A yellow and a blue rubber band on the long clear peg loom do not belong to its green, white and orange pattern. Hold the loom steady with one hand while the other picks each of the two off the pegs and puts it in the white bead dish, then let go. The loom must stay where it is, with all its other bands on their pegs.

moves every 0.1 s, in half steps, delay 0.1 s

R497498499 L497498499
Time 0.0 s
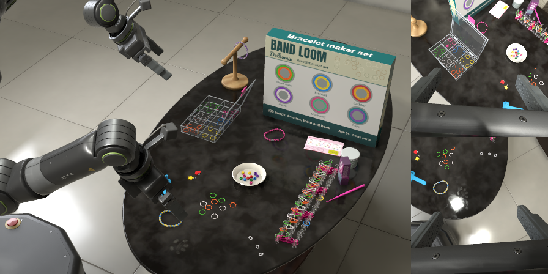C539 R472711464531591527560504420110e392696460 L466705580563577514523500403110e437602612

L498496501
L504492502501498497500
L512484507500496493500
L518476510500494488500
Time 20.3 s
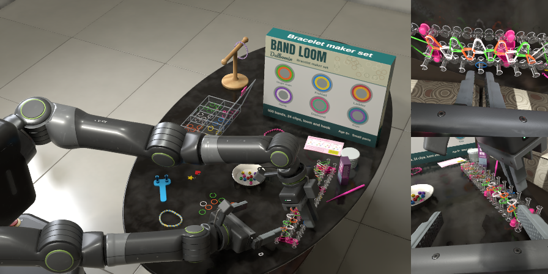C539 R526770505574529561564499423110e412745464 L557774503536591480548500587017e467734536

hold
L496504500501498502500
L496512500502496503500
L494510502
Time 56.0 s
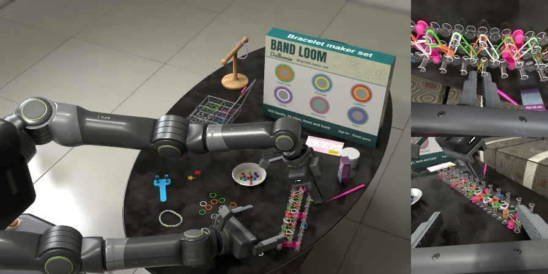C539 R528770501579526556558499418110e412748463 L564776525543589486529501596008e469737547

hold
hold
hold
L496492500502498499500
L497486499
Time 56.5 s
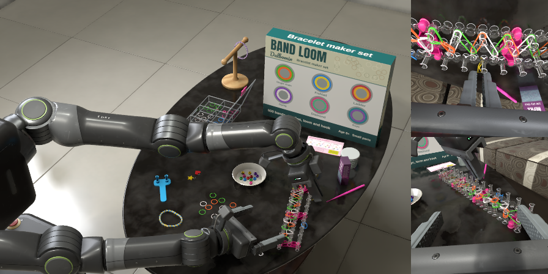C539 R528770501579526556558499418110e412748463 L564774525543589486529501596008e469737547

L497482495499500498500
L494482494498500497500
L492480495
L494478494
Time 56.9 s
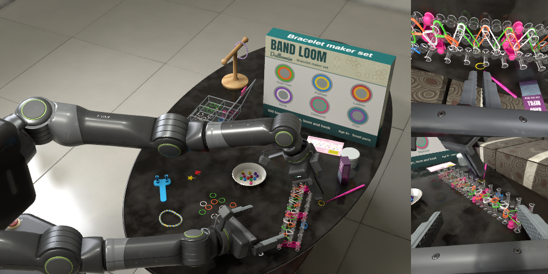C539 R528770501579526556558499418110e412748463 L564771524544589486529500596008e469736547

L493474493
L491474494
L492474498
L491476501
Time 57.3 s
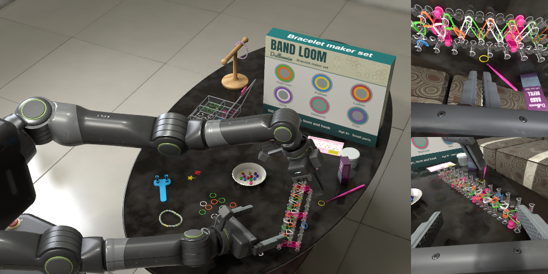C539 R528770501579526556558499418110e412748463 L563767523544589486529500596008e469735546

L492482503501500502500
L494488502
hold
hold
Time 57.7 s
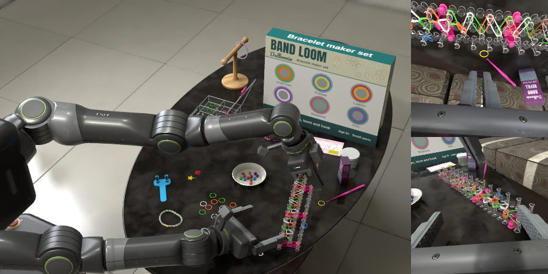C539 R528770501579526556558499418110e412748463 L563763523544589487529500596008e469732546

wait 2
L499510498499500498497
L503522498498500494500
L507528496497500492500
L507530496497500492500
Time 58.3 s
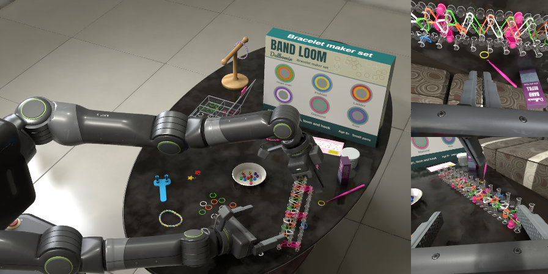C539 R528770501579526556558499418110e412748463 L564765523545588486529500596008e469735546

L507532496497500492500
L507534496497500492508
L505526497
L501516497500502496500
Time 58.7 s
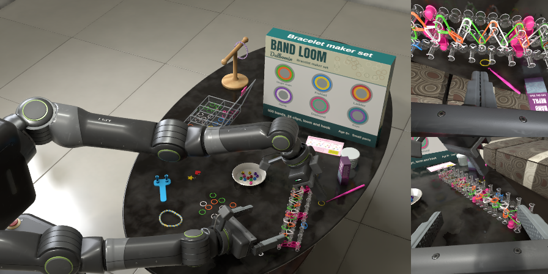C539 R528770501579526556558499418110e412748463 L566773522550585485529500596000e469742547

L497508499
L498508501
L497500499
hold
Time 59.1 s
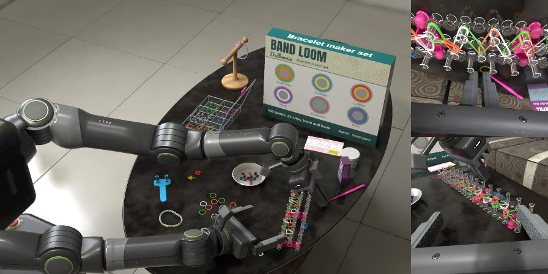C539 R528770501579526556558499418110e412748463 L567776522551584484529500596006e468744548

hold
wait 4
L497496499
hold
hold
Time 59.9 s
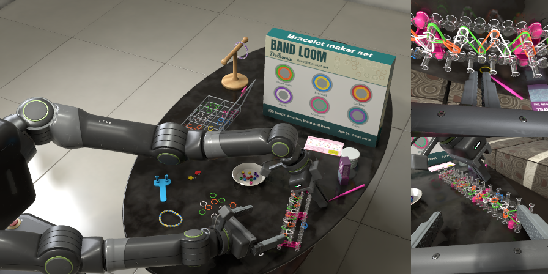C539 R528770501579526556558499418110e412748463 L567776522551584484529500596006e468744548

hold
L496502500
L496504500
L497504499
L497502499
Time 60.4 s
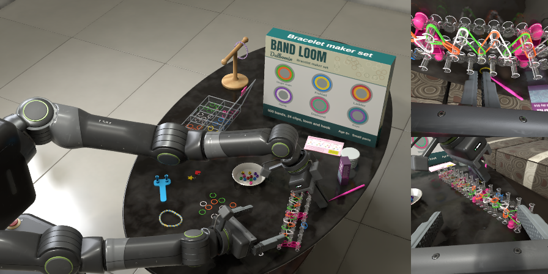C539 R528770501579526556558499418110e412748463 L567777522551584484529500596006e468744548

hold
hold
L496500500500498500497
hold
hold
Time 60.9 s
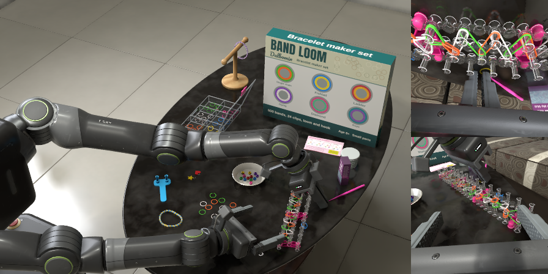C539 R528770501579526556558499418110e412748463 L567777522552584484529500596006e468744547

hold
hold
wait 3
L496496500
L496492500
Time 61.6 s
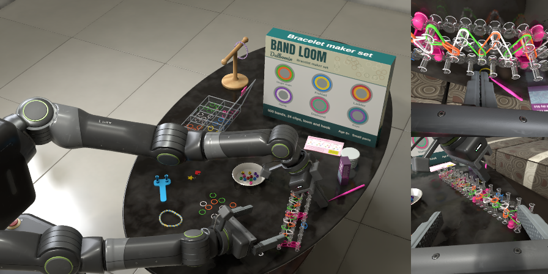C539 R528770501579526556558499418110e412748463 L567777522552584484529500596000e468744547

L496484500
L496480500
L496486500
hold
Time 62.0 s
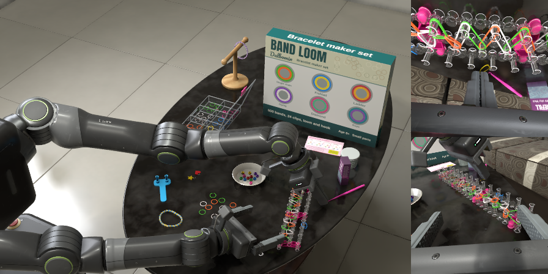C539 R528770501579526556558499418110e412748463 L567775522552584484529500596000e468743547

hold
hold
L494484502501502502500
L491470501502502503500
L487458501502500506500
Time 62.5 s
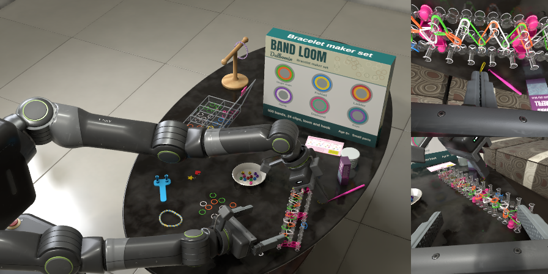C539 R528770501579526556558499418110e412748463 L567772522551585484529500596000e469742547

L485456503503498508500
L488468503
L491488501501500502500
hold
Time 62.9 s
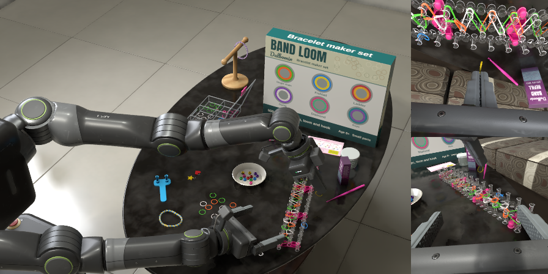C539 R528770501579526556558499418110e412748463 L565765523548587486529500596000e469735546

hold
L481482503502500506500
L463468509503500512500
L459476522502496518500
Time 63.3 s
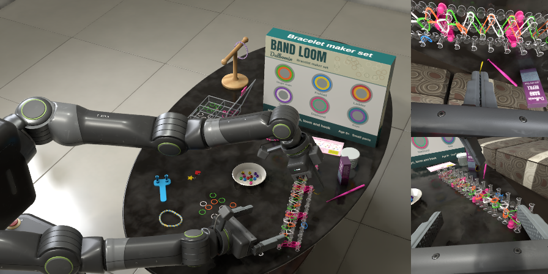C539 R528770501579526556558499418110e412748463 L562763523544589487529500596000e469735546

L461498532502492522500
L458506541503488527500
L451510546502484529500
L448510545502484532500
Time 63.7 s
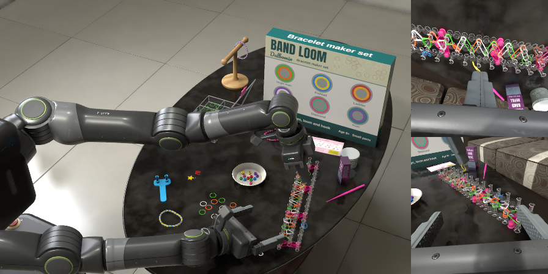C539 R528770501579526556558499418110e412748463 L552763532526596491520503598000e470733550

L447510544502486532500
L447508539502486532500
L446508537500486533500
L443506534500486533500
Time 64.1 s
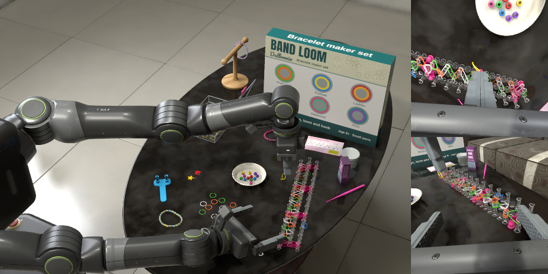C539 R528770501579526556558499418110e412748463 L543765540505600494509506599000e470730552

L447504532502486532500
L456502524502490525500
L464500514501494516500e500472500
L477502508501496509500e500488500
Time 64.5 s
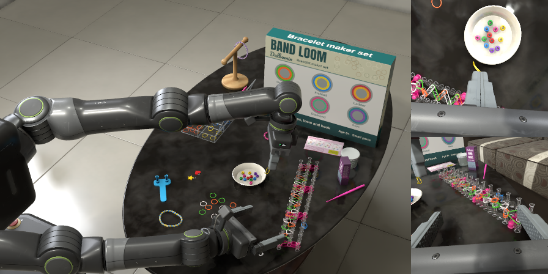C539 R528770501579526556558499418110e412748463 L534766546485599493499507600000e469721553

hold
L493498500500500500500
hold
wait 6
L483508506502500506500e503522505
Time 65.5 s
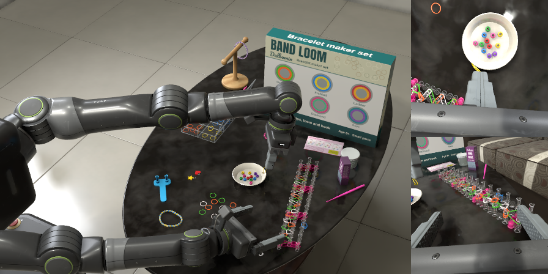C539 R528770501579526556558499418110e412748463 L533766547482598493498507600000e469719553

L470516512503498512500e504532509
L468522513504498514500e503526508
L472522511503498512500e503518505
L478518507501498509500e501514502
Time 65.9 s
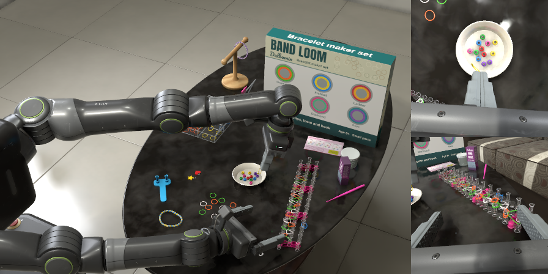C539 R528770501579526556558499418110e412748463 L529770549475597495496504600000e470723554

L484512505500500504500
L489504502501500502500
hold
hold
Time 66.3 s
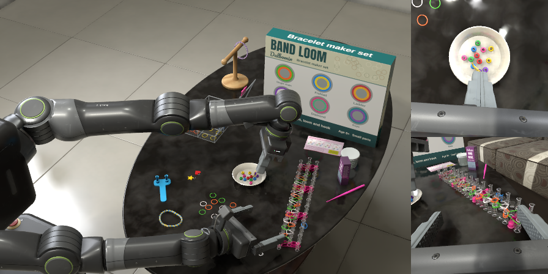C539 R528770501579526556558499418110e412748463 L527773550470595495495503600000e470725555

hold
hold
hold
hold
L492498498500500500509
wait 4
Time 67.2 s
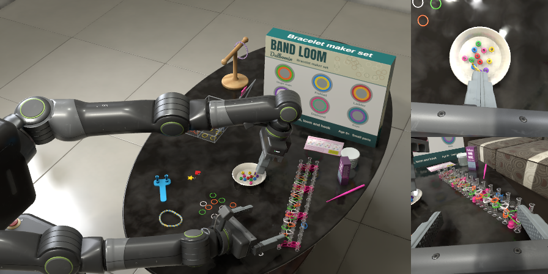C539 R528770501579526556558499418110e412748463 L527773550470595496495503600006e470725555

hold
hold
hold
hold
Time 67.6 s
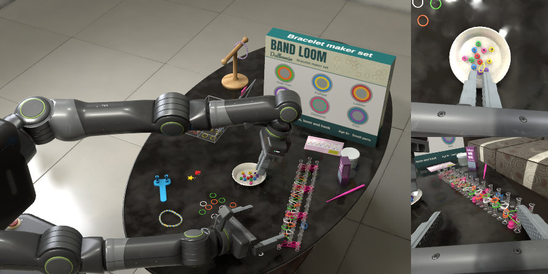C539 R528770501579526556558499418110e412748463 L527773550470595496495503600008e470726555

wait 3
L497484495498500497500
L503472491497502492500
L510474486498504489500
L516486480500504486500e500504493
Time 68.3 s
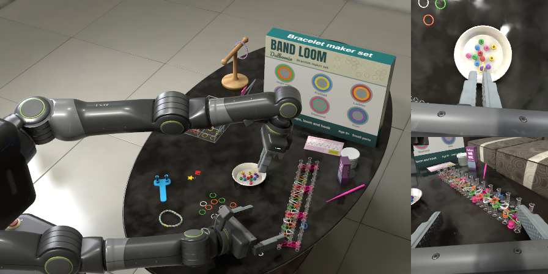C539 R528770501579526556558499418110e412748463 L528770549474596495496505600008e470725555

L528492466500508478500
L541496452499512472510
L543490441498514468500
L543490437500514467500
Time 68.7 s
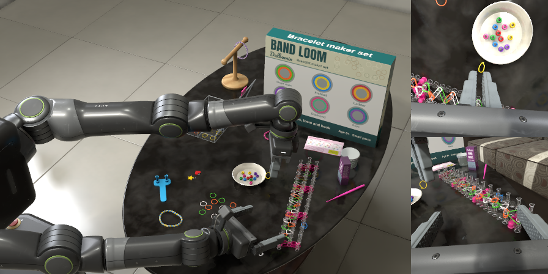C539 R528770501579526556558499418110e412747463 L537768540491599495504505600008e470724551

L542492432500514467500
L540490425500514467500
L536494422499514469500
L533494419498514468500
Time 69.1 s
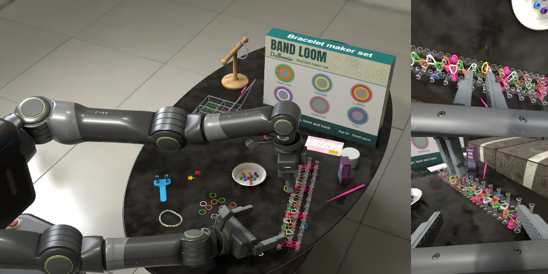C539 R528770501579526556558499418110e412747463 L547766524515599495516502599018e469729544

L530496417496514467500
L528506418495514470500
L523510435495510477500
L515516457495506484500
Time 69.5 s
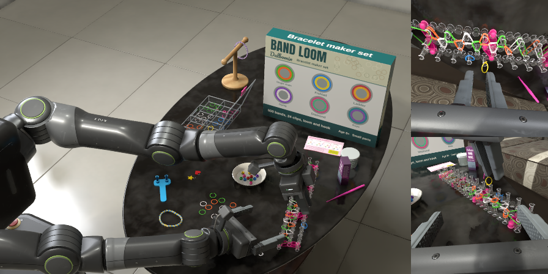C539 R528770501579526556558499418110e412747463 L554767505537592489528500596018e467734535

L507512481497504492500
hold
hold
hold
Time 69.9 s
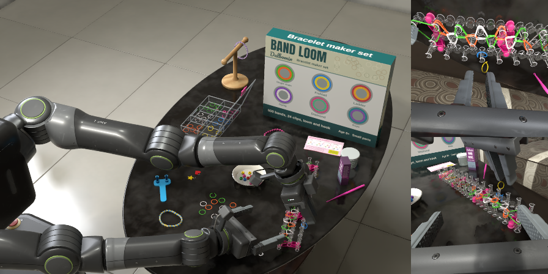C539 R528770501579526556558499418110e412747463 L556769502540591487529500596018e467735534

hold
hold
L498498501
hold
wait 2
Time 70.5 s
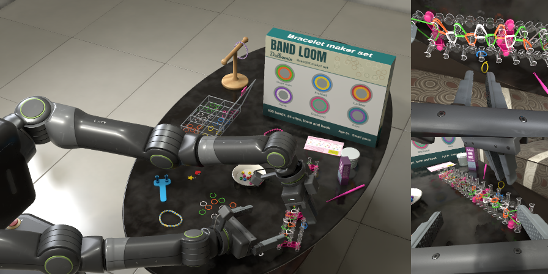C539 R528770501579526556558499418110e412747463 L556769502540591487529500596018e467734534

hold
L494482502498490501500
L491466504497480502500
L489466509497472502500
L489478519498468504500
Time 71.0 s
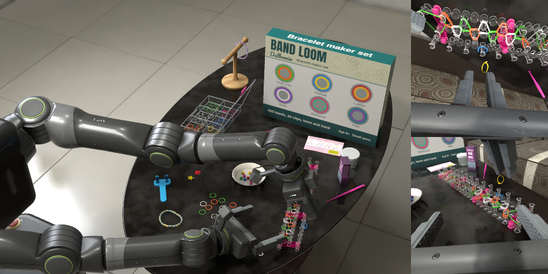C539 R528770501579526556558499418110e412747463 L556765503540591490519502598018e467732533

L489486524497466507500
L488490526499464506500
L487494528500466504500
L487496528500466504500
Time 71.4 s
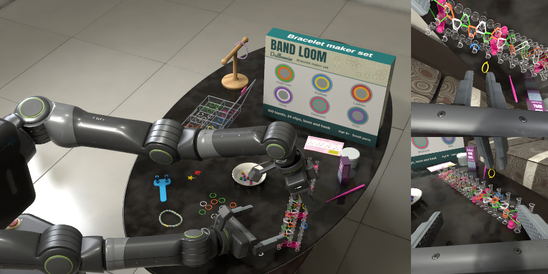C539 R528770501579526556558499418110e412747463 L554762509537593500489504599018e467730533

L487496528500464504500
L485498529502464503500
L483500530502466503500
L485500529504466502500
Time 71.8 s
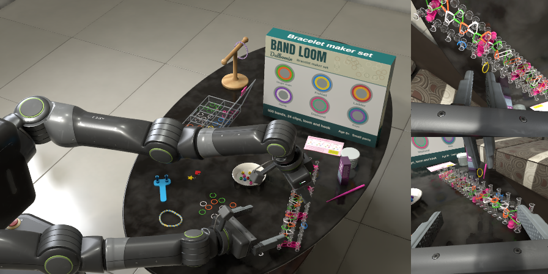C539 R528770501579526556558499418110e412747463 L552762514534594510466503594018e467729533

L485500529504464502500
L482500528503466501500
L482500528503466501500
L482502528504464500500
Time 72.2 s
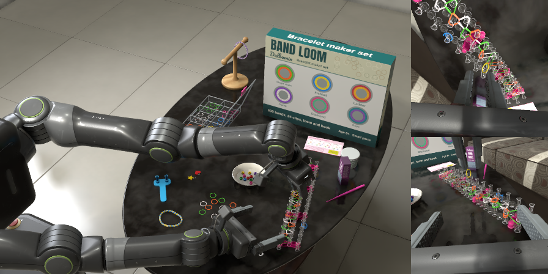C539 R528770501579526556558499418110e412747463 L550762520529594520442500582018e467729533

L481500526506464498500
L480500527506466498512
L480500527504466500500
L480502527506466498525
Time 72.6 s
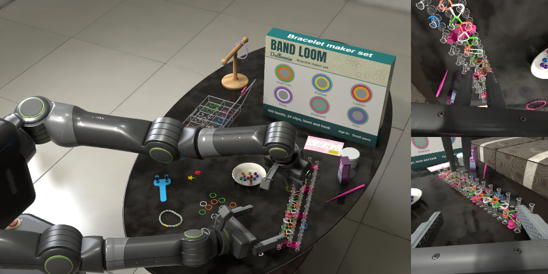C539 R528770501579526556558499418110e412747463 L546763526522593531422498563018e467728533

L478500526508466497500
L478500526508466497526
L477500527508466497500
L476500525508466497512
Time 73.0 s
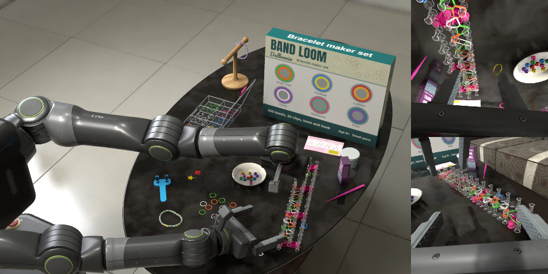C539 R528770501579526556558499418110e412747463 L543763532514590540408497540055e467727533

L474502526509466496500
L473500525511466495512
L473504525511466495500
L470504524509468496513
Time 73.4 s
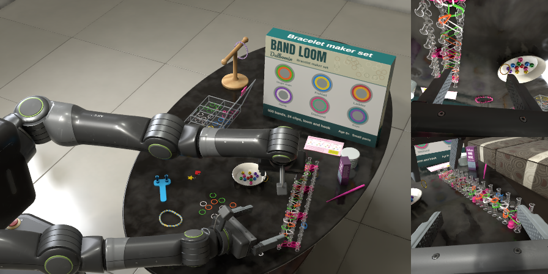C539 R528770501579526556558499418110e412747463 L539764538505587549401498514079e466725532

L467506523512468497500
L467508523512468497500e498490497
L470508517509476499500e497476492
L475506513507484500500e497482495
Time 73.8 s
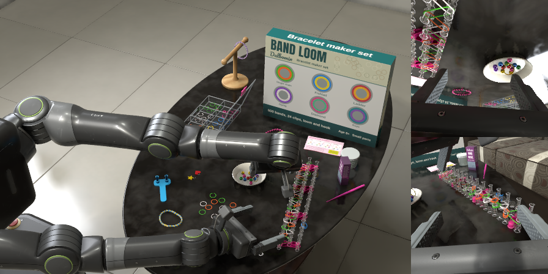C539 R528770501579526556558499418110e412747463 L533766542494582556401500489092e466724532

L484504508504492500500
hold
hold
L493500500
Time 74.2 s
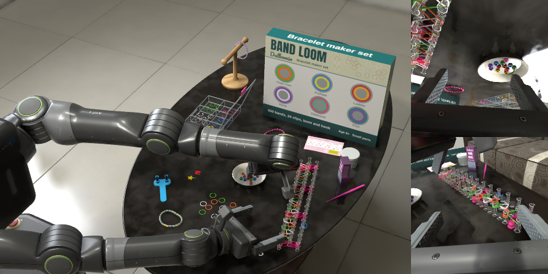C539 R528770501579526556558499418110e412747463 L532767544491581558401500484092e466721531

hold
hold
hold
hold
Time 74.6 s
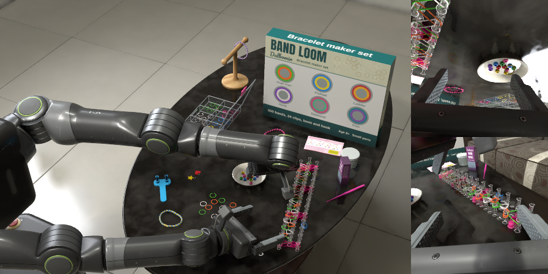C539 R528770501579526556558499418110e412747463 L532767544491581558401500484092e466720531

L489510509500492500500e509562518
L483524518500484500500e511576524
L481532522500482500500
L481522519500484500500e502492506
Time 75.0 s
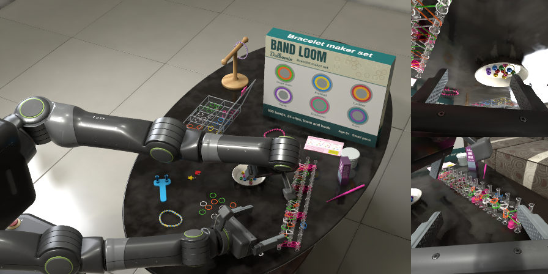C539 R528770501579526555558499418110e412748463 L530771546486581557403500477092e467729534

L485516514500488500500e500480500
L487508509500492500500e500492500
hold
hold
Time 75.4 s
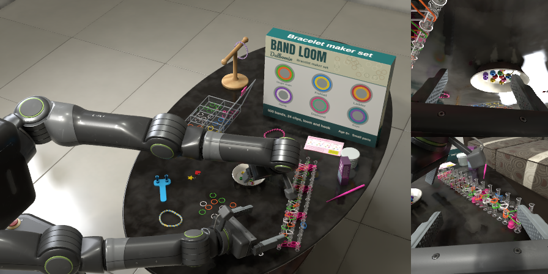C539 R528770501579526556558499418110e412748463 L529774548482581556405500469092e467727535

hold
hold
L494504502
L494508502
L494508502500502500500
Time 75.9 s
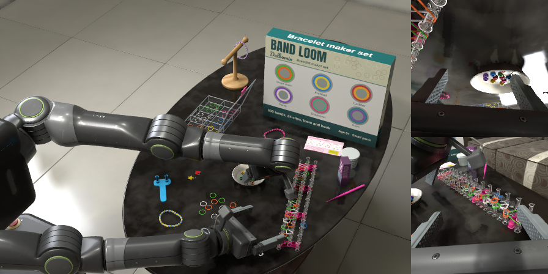C539 R528770501579526556558499418110e412748463 L529775548482581556405500469092e467728535

L494506502
L492504503
L492504503e500490496
hold
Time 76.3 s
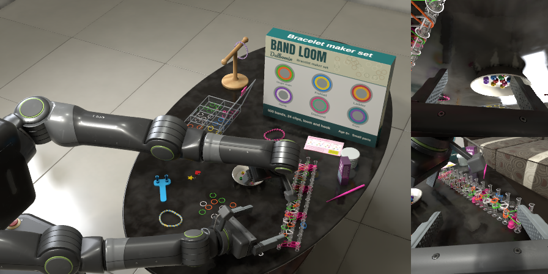C539 R528770501579526556558499418110e412748463 L529776548482581556405500470092e467728535

hold
hold
hold
hold
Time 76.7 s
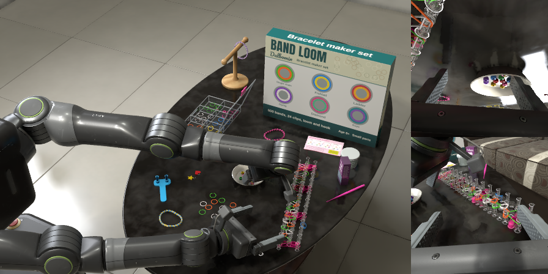C539 R528770501579526556558499418110e412748463 L529776548482581556405499470092e467727534

hold
hold
hold
hold
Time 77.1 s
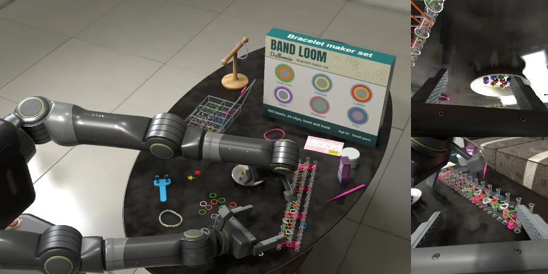C539 R528770501579526556558499418110e412748463 L529776548482581556405499470092e467727534

hold
hold
hold
hold
